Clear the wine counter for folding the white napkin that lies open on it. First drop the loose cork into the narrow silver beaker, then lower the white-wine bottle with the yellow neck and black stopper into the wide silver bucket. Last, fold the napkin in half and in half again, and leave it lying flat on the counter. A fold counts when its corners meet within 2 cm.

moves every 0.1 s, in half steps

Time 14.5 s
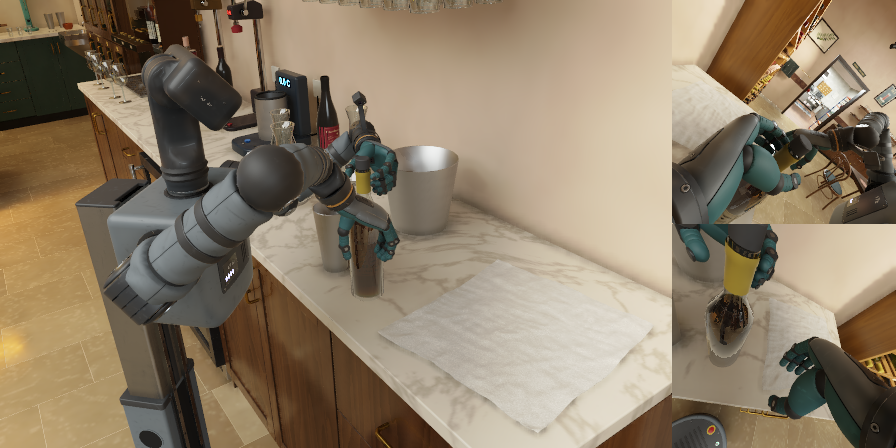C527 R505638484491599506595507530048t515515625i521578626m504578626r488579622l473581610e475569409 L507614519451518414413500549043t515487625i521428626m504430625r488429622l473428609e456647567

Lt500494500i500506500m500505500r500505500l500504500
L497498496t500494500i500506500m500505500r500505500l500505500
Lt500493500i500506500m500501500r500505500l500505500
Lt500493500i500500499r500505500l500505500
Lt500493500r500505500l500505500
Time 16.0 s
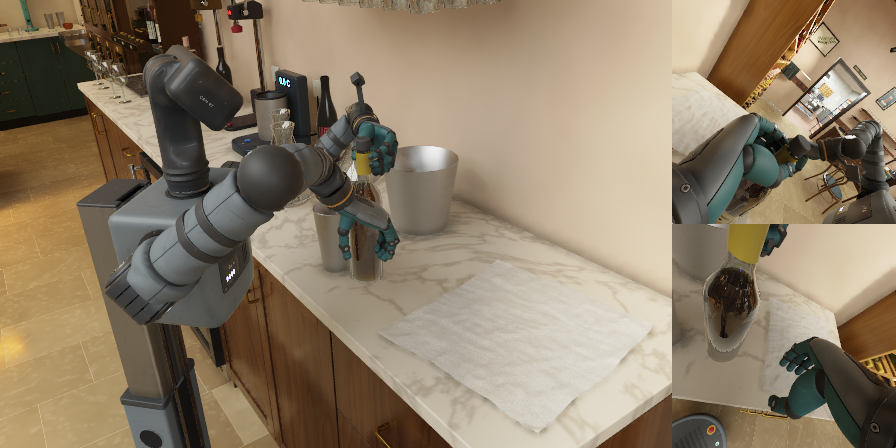C527 R505638484491599506595507530048t515515625i521578626m504578626r488579622l473581610e475569409 L508601519454518413412500547021t514469624i520433625m503434626r487435622l472437609e459640570

L503406515498482499500e511450517
L507402522500476500500e510446516
L510398525500470500500e508442515
L509400530500468500500e504440513
L511406535498466499500e503440511
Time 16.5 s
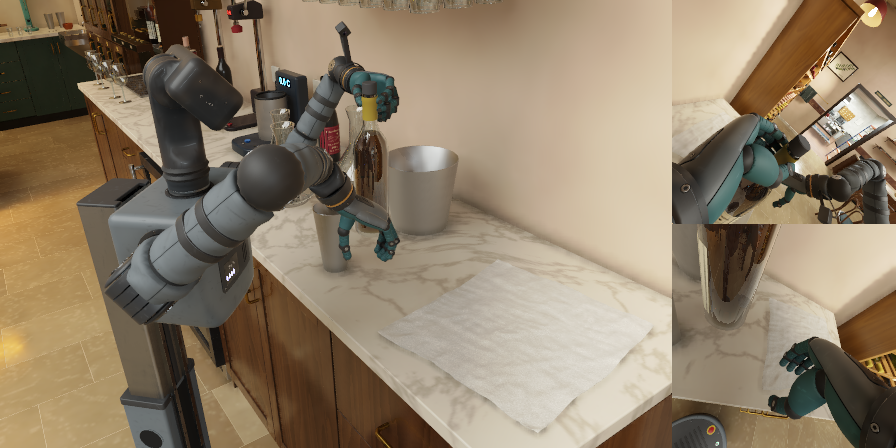C527 R505638484491599506595507530048t515515625i521578626m504578626r488579622l473581610e475569409 L512575527479518404402500522021t514470624i520434625m503434626r487435622l472437609e462625575

L515422541498466499500
L516438547500464500500
L516452551499464502500
L517462554498464499500
L518472557500464500500
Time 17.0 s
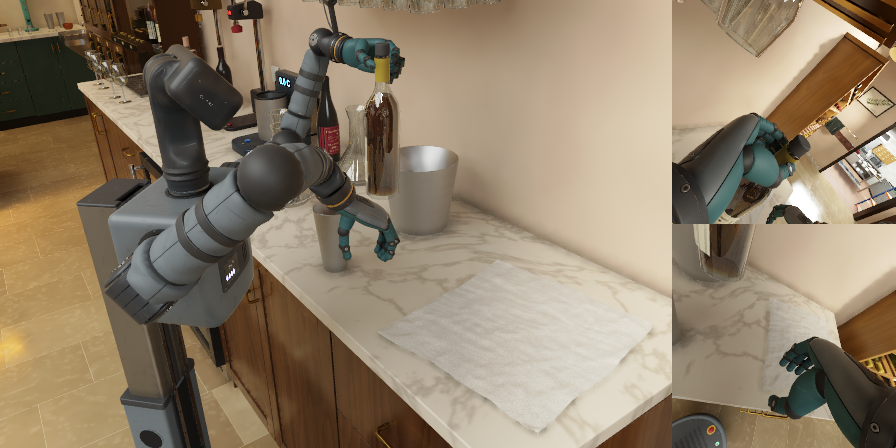C527 R505638484491599506595507530048t515515625i521578626m504578626r488579622l473581610e475569409 L519562541512517402401500487021t514470624i520434625m503434626r487435622l472437609e462615576

L519478559500464500500
L520482557500466500500
L520486557500466500500t507465484m502513495r500507498
L519490559501464498500
L521494560501464498500
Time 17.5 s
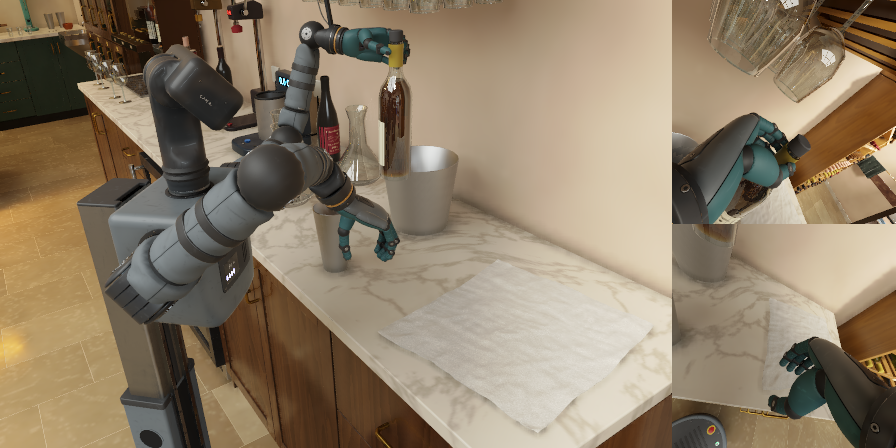C527 R505638484491599506595507530048t515515625i521578626m504578626r488579622l473581610e475569409 L527559557541518411409500458021t515470624i520434625m504434626r487435622l472437609e461613576

L521496560500464500500
L521494560500464500500
L521494560498464499500
L521494560499464497500
L520494557501464498500
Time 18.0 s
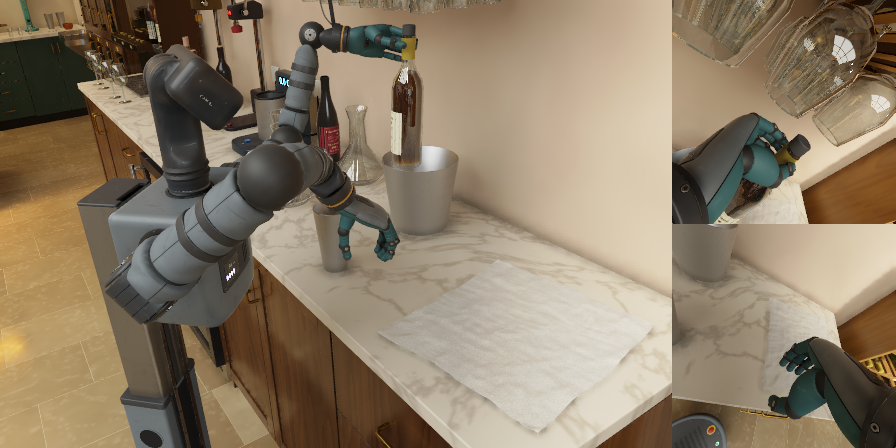C527 R505638484491599506595507530048t515515625i521578626m504578626r488579622l473581610e475569408 L535560576569517430429500430021t515470624i520434625m504434626r487435622l472437609e461613576

L522492558500464500500
L523492557500464500500
L523492557501464498500
L521494556501466498500
L517494549500470500500
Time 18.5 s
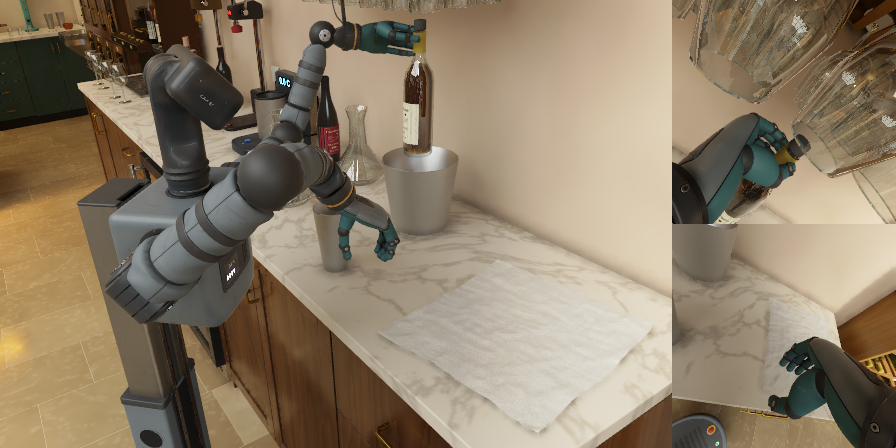C527 R505638484491599506595507530048t515515625i521578626m504578626r488579622l473581610e475569408 L544560596590518459459500409021t515470624i520434625m504434626r487435622l472437609e462611576

L511492535500476500500
L507490522501484498500
L501492507501492498500
hold
hold
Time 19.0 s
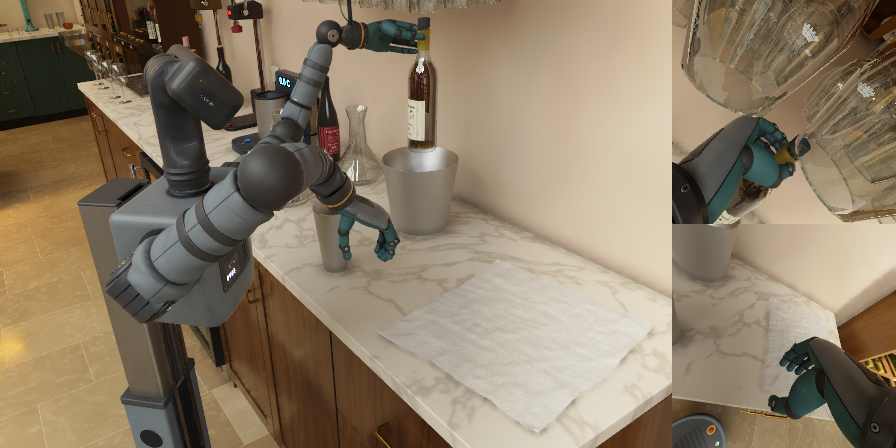C527 R505638484491599506595507530048t515515625i521578626m504578626r488579622l473581610e475569408 L546560601593518469468500405021t514470624i520434625m504434626r487435622l472437609e462609576

hold
hold
hold
L495492497
hold
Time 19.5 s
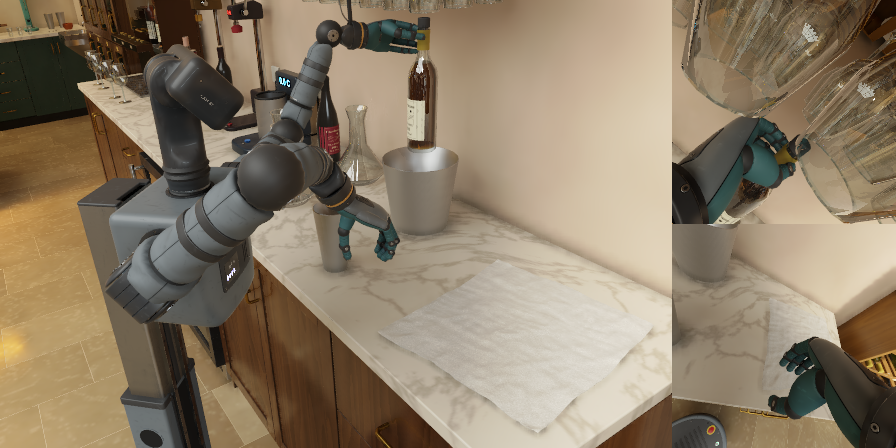C527 R505638484491599506595507530048t515515625i521578626m504578626r488579622l473581610e475569408 L546560601593518469468500405021t515470624i520434625m504434626r487435622l472437609e462609576

hold
L494492495498500499500
hold
hold
L493512496
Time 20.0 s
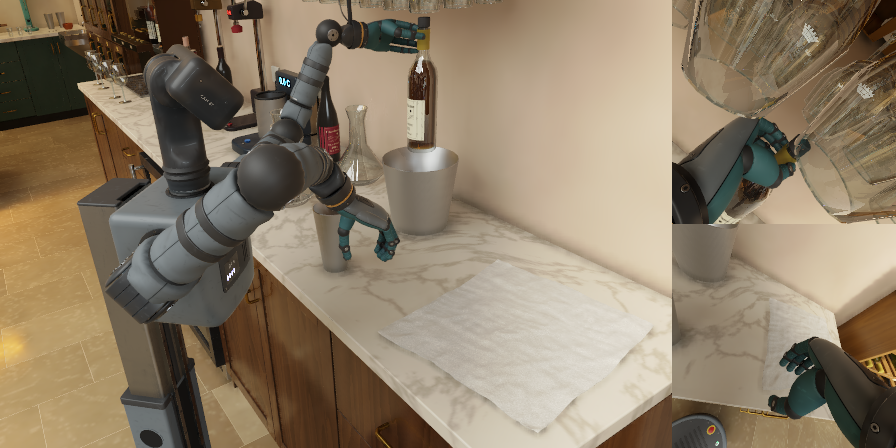C527 R505638484491599506595507530048t515515625i521578626m504578626r488579622l473581610e475569408 L546560601593518469468500405021t515470624i520434625m504434626r487435622l472437609e462609576

L492536498
L493562501t506466485i500521492m500513494e493558501
L494574499e488572496
L494582499
L493580496
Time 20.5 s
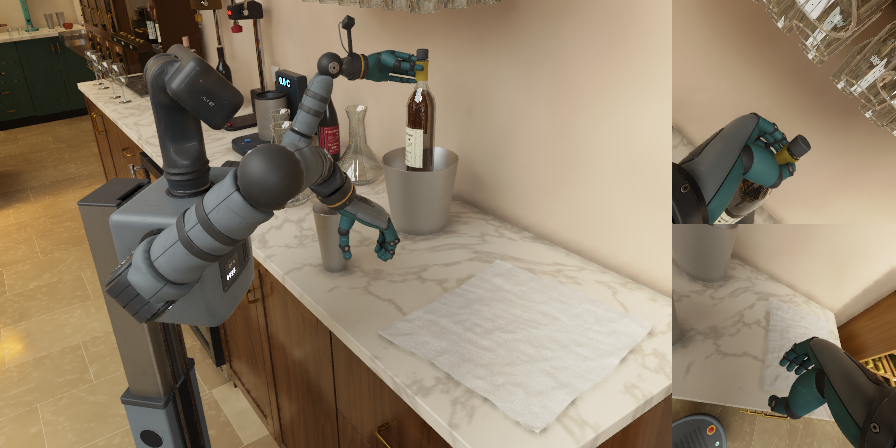C527 R505638484491599506595507530048t515515625i521578626m504578626r488579622l473581610e475569408 L546578602593518469468500405021t515470624i520434625m503434625r487435622l472437609e460626575

L495582497
L496582495
L496582495
L496578495e479558476
L495562497501500498500e481542479
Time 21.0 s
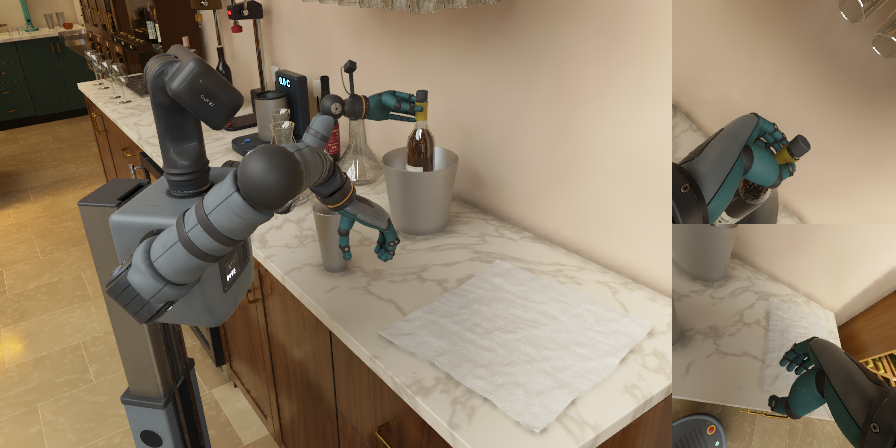C527 R505638484491599506595507530048t515515625i521578626m504578626r488579622l473581610e475569408 L546605602593518469468500405021t514470624i520434625m503434625r487435622l472437609e456646568

L495544497e489530483
L495524497e494516490
L496514498
L497508496
L497508496
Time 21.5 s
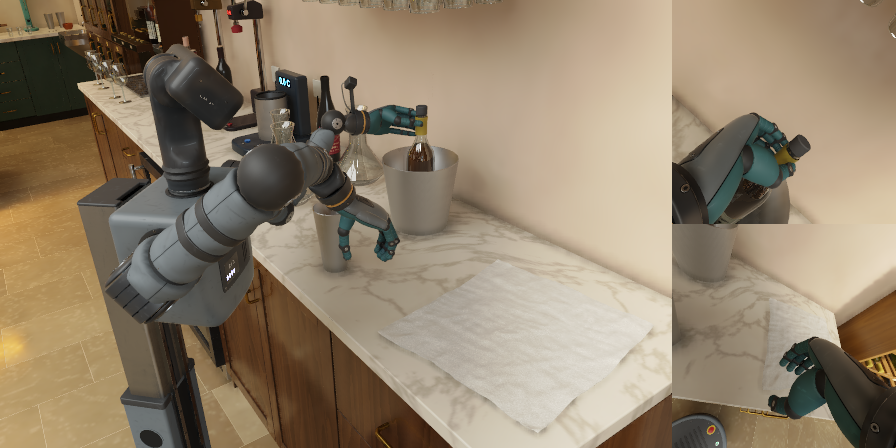C527 R505638484491599506595507530048t515515625i521578626m504578626r488579622l473581610e475569408 L546612602593517469468500405021t515470624i520434625m503434625r487435622l472437609e453652565

L495502497
hold
hold
hold
L496494498500500500500
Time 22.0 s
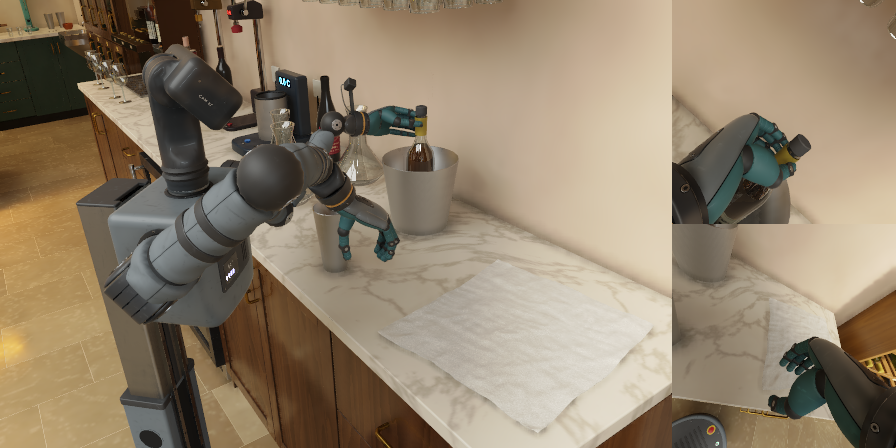C527 R505638484491599506595507530048t515515625i521578626m504578626r488579622l473581610e475569409 L545613601593517469468501405021t515470624i520434625m503434625r487436622l472437609e453652564

hold
hold
hold
L496498498t503478493i500513496m501508497r501504499
Lt500496499i500502499m500501499r500501500
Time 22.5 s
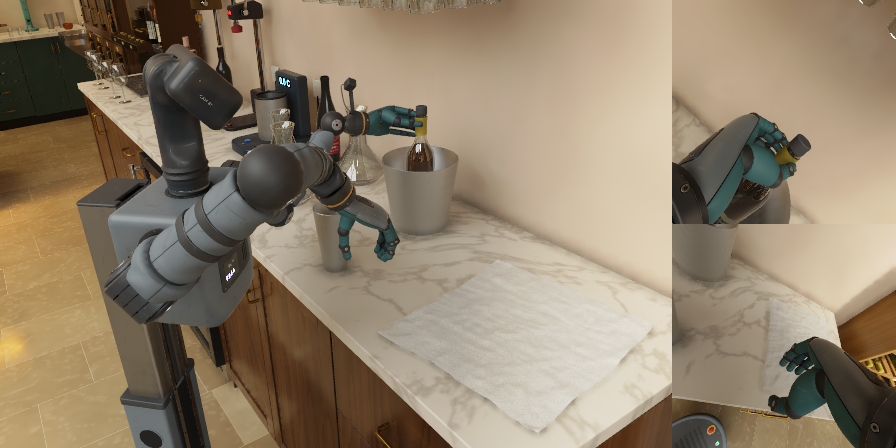C527 R505638484491599506595507530048t515515625i521578626m504578626r488579622l473581610e475569409 L545613602594517469468501405021t515471625i520434625m504434625r487436622l472437609e453652564

Lt500501500i500499500m500499500r500499500l500499500
Lt500501500i500498500m500498500r500498500l500498500
L496500498t501500499i500498500m500498500r500497500l500497500
Lt501501499i500497500m500497500r500497500l500497500
Lt501507499i500493500m500493500r500492500l500490500
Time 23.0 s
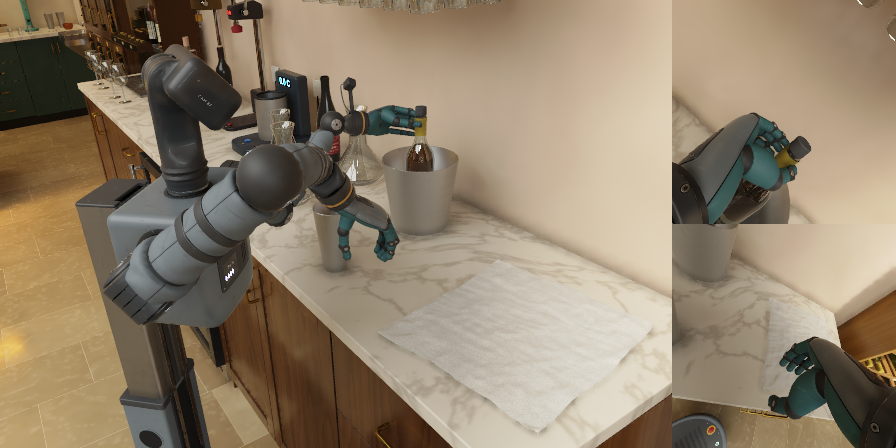C527 R505638484491599506595507530048t515515625i521578626m504578626r488579622l473581610e475569409 L545612601594517469468501405030t515476624i520430625m503431625r487432622l472433610e453652564

Lt501513499i501488500m500488500r500488500l500486500
Lt500519499i501484500m500485500r500486500l500482500
Lt500521499i501484500m500484500r500484500l501485499
Lt500514500i500490500m501491500
Lt500502501i500497500
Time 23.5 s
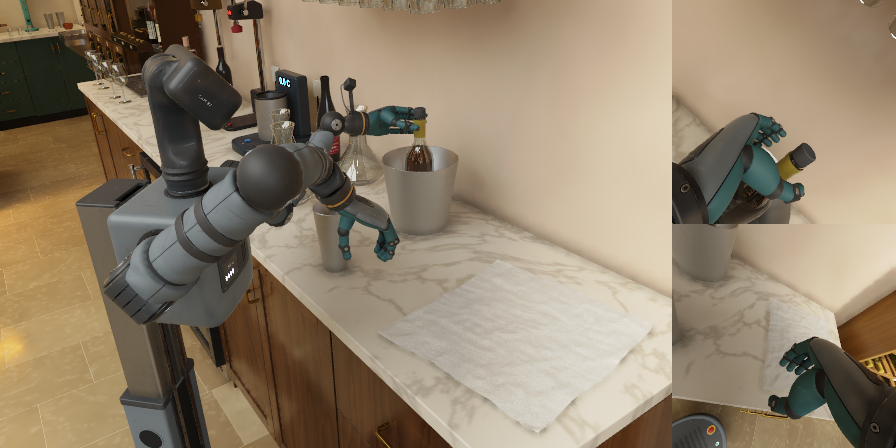C527 R505638484491599506595507530048t515515625i521578626m504578626r488579622l473581610e475569409 L545613602594517469468500405076t515501624i521409625m504411625r487411622l473411609e453652564

Lt500496501i500501500
Lt500495501
L494496499t500497500r501500500
L482490504
L471482508
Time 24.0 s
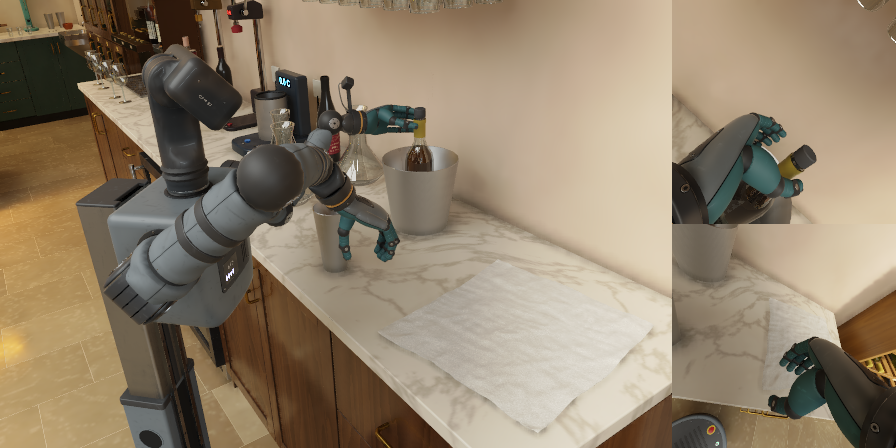C527 R505638484491599506595507530048t515515625i521578626m504578626r488579622l473581610e475569409 L543611603594517469468500405070t515496624i521411625m504411625r488410622l473411609e453652564

L465474507500500500500
L468460506
L475440505
L483426502
L488420501
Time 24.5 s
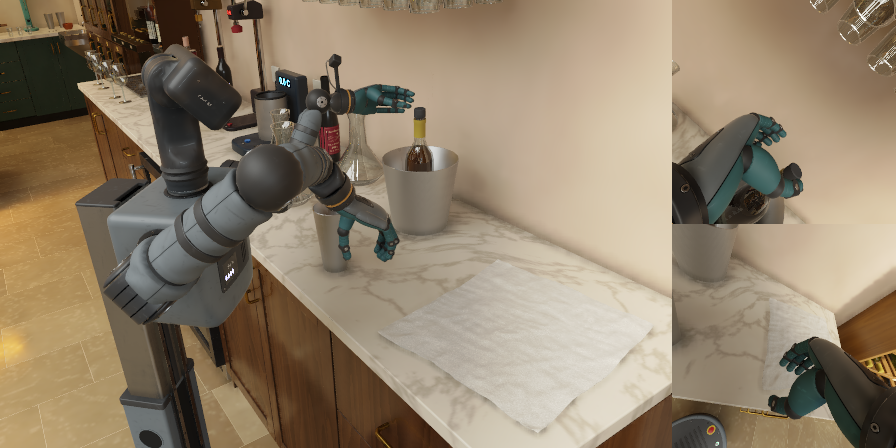C527 R505638484491599506595507530048t515515625i521578626m504578626r488579622l473581610e475569409 L537597604593517469468500405070t515496624i521411625m504411625r488410622l473411609e454645569

L491426500
L493444501
L494466499
L495484497
hold
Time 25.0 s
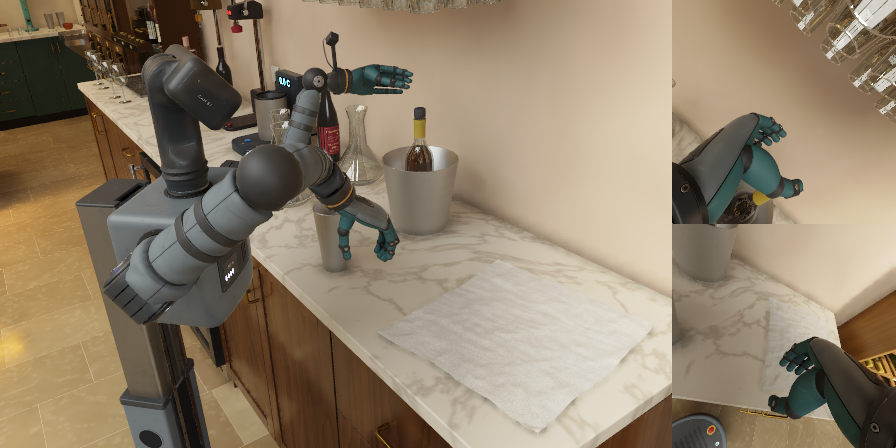C527 R505638484491599506595507530048t515515625i521578626m504578626r488579622l473581610e475569409 L536586605593517469468500405070t515496624i521411625m504411625r488410622l473411609e457636573

hold
hold
hold
L498500499
hold
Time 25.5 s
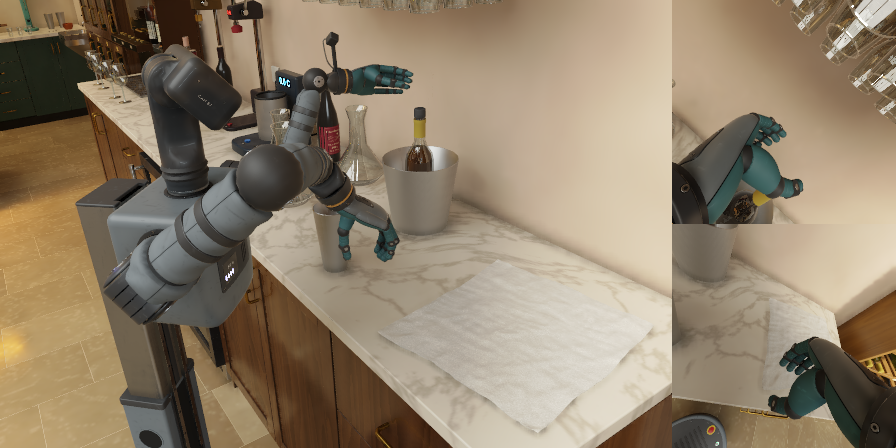C527 R505638484491599506595507530048t515515625i521578626m504578626r488579622l473581610e475569409 L536586605593517469468500405070t515496624i521411625m504411625r488410622l473411609e457636573

hold
hold
Ll500501501
Lt500503501i499496501m500510497r500504499
Lt500509500i497490500m500527487r500521493l502514502
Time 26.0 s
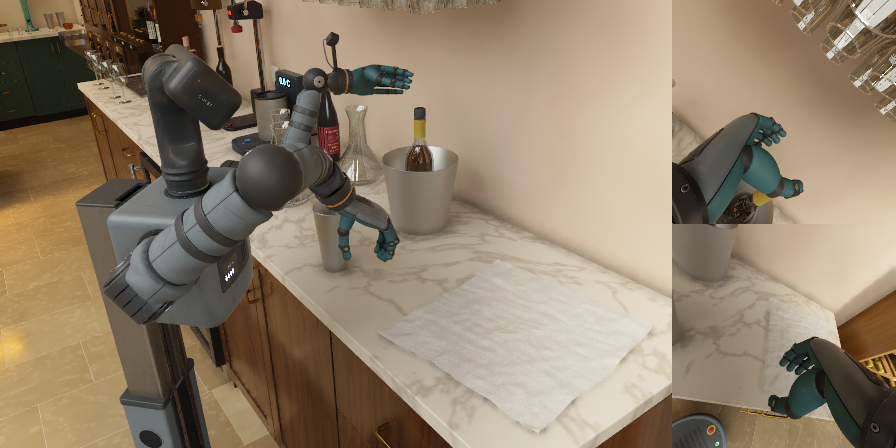C527 R505638484491599506595507530048t515515625i521578626m504578626r488579622l473581610e475569409 L536586605593517469468500405070t515498625i520407626m504418623r488414621l473412610e457636573

Lt500513499i495487499m501541464r501543474l505539492
Lt500512498i496489498m502531457r502542452l506547469
Lm501515470r502524459l503531452
Lt500504499r501506477
Lm500501494l500498485
